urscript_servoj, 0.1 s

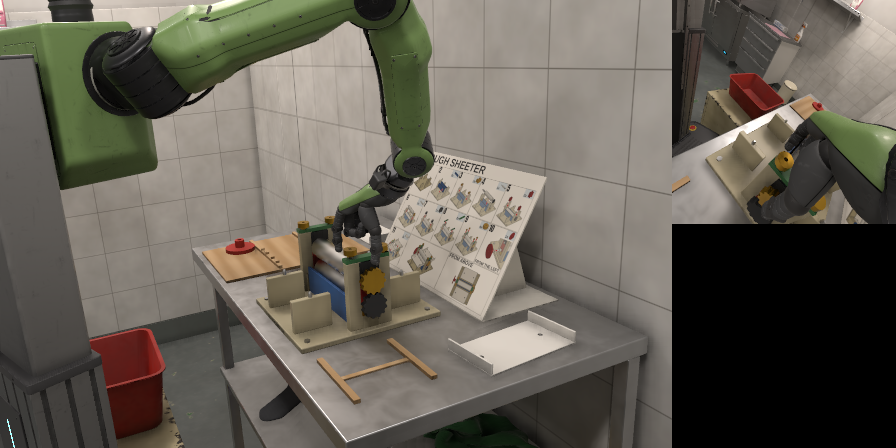R joints -53 126 108 34 52, 369 -282 171, -3 5 -100, 4 100 5, 49, tips 15 5 125, 16 93 125, 6 44 71, -10 40 64. Torso joints 827. Base. Camera -405 -982 533, 69 67 -28, 68 -73 -6
servoj([-0.9297, 2.1912, 1.8842, 0.6007, 0.9093])
rq_move(125)
set_thumb([0.015, 0.005, 0.125])
set_index([0.016, 0.093, 0.125])
set_middle([0.006, 0.044, 0.071])
set_ring([-0.010, 0.040, 0.064])
set_torso([0.827])
set_base([0.000, 0.000, 0.0000])

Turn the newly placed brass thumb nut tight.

servoj([-0.9376, 2.1847, 1.8724, 0.6129, 0.9025])
rq_move(129)
set_thumb([0.015, 0.004, 0.125])
set_index([0.015, 0.091, 0.125])
set_middle([0.006, 0.044, 0.074])
set_ring([-0.010, 0.040, 0.065])
set_torso([0.829])
set_base([0.000, 0.000, 0.0001])
